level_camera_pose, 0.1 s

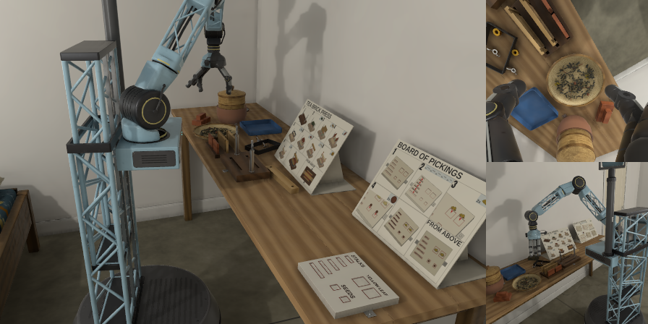R -137 469 2085, -1 100 -1, -94 0 34, 123, tips 0 -76 176, 30 124 157, 0 70 178, -30 125 157. Base. Camera 1520, 0 38 93, 100 -1 0
R466617771499600499406500534123t500500500i500500500m500500500r500500500 B500500500

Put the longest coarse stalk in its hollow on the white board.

R463624781499600500418500557106t500507500m500489500
